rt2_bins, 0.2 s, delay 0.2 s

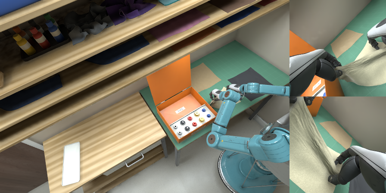R 487 -83 15, 1 0 -100, 100 -3 1, 44, tips 15 15 125, 21 64 126, 4 83 126. L 486 90 99, 0 0 -100, -100 3 0, 0, tips 14 -44 122, 24 -55 125, 4 -59 124. Base. Camera 104 701 1178, 54 -15 -83, -48 -86 -16

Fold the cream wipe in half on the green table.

0 128 128 129 128 128 128 160 128 125 128 128 125 128 128 128 128 128 128 128 128 128 128 255 128 128 128 128 128 128 128 128 128 128 128 128
